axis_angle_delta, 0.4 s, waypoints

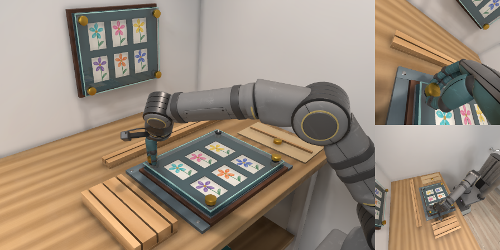R 578 165 51, -1 1 -100, 83 -56 -1, 18, tips 11 24 104, 21 56 105, 5 55 105. Base. Camera 12 585 511, 64 -62 -45, -68 -73 2

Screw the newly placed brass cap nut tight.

position: 0.0 0.2 0.1; rotation: -0.02 -0.01 -1.00 34.9; gripper: 0.4; thumb: 0.2 1.1 -0.3; index: -0.1 -0.6 -0.1; middle: 0.0 -0.4 -0.1
base: 0.0 0.0 0.0
